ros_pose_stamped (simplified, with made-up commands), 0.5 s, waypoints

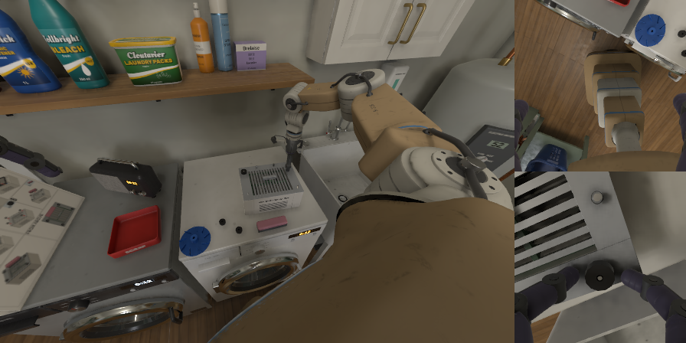R 383 -571 126, 0 0 -100, 52 -85 0, 37, tips 0 -27 146, 0 27 147. L 398 95 486, 0 0 -100, 0 -100 0, 126, tips 0 75 146, 0 -74 147. Base. Head -45 44. Camera 75 -62 647, 51 -51 -70, -71 -71 0
right_pose: {position: {x: 0.3834, y: -0.5706, z: 0.1262}, orientation: {x: 0.963, y: 0.270, z: 0.000, w: 0.002}}
right_gripper: {position: 0.0372}
right_thumb: {thumb_x: 0.0000, thumb_y: -0.0271, thumb_z: 0.1462}
right_index: {index_x: 0.0000, index_y: 0.0267, index_z: 0.1468}
left_pose: {position: {x: 0.3983, y: 0.0949, z: 0.4856}, orientation: {x: -1.000, y: 0.000, z: 0.001, w: 0.001}}
left_gripper: {position: 0.1261}
left_thumb: {thumb_x: 0.0000, thumb_y: 0.0746, thumb_z: 0.1460}
left_index: {index_x: 0.0000, index_y: -0.0741, index_z: 0.1465}
base: {forward: 0.0000, left: 0.0000, turn_left: 0.000}
head: {pan: -0.784, tilt: 0.769}

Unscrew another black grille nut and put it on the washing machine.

right_pose: {position: {x: 0.3847, y: -0.5694, z: 0.1266}, orientation: {x: 0.963, y: 0.270, z: -0.001, w: -0.002}}
right_gripper: {position: 0.0253}
right_thumb: {thumb_x: 0.0000, thumb_y: -0.0200, thumb_z: 0.1462}
right_index: {index_x: 0.0000, index_y: 0.0200, index_z: 0.1468}
left_pose: {position: {x: 0.3984, y: 0.0949, z: 0.4856}, orientation: {x: -1.000, y: 0.000, z: 0.001, w: 0.001}}
base: {forward: 0.0000, left: -0.0001, turn_left: 0.000}
